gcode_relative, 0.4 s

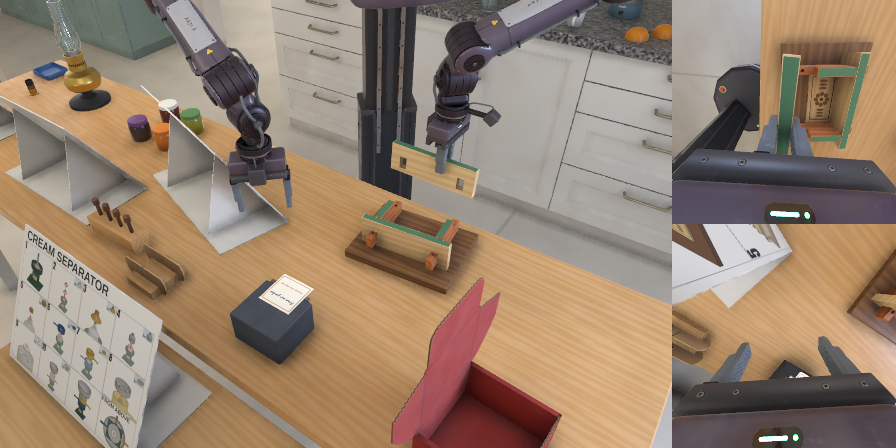R 404 -336 972, 0 2 -100, 0 100 2, 90. L 330 59 980, 1 -5 -100, 76 -65 4, 16. Base. Camera 1306 -225 1666, -76 3 -65, 7 100 -4

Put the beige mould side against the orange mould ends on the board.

T1 G91 G1 X1.8 Y-3.2 Z0.1 A-0.8 B-0.4 C0.1 S90.3
T2 G91 G1 X-0.4 Y2.6 Z-67.6 A2.3 B0.7 C4.9 S0.0
